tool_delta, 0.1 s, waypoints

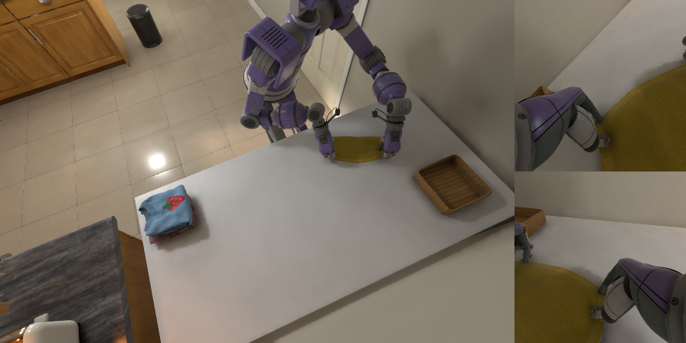R 261 1015 621, 40 91 8, -2 9 -100, 14, tips 15 26 124, 15 66 125, 6 44 74, -10 41 66. L 472 1015 607, 0 100 9, 3 -9 100, 14, tips 15 -26 124, 15 -66 125, 7 -44 74, -10 -40 66. Base. Camera 1833, -8 88 47, 100 9 0

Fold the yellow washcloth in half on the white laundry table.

R499498502500500500511t500492500i499509500m500500500r500500499 L500504502501500500513t500509500i499489500m500500499r500500500 B500500500
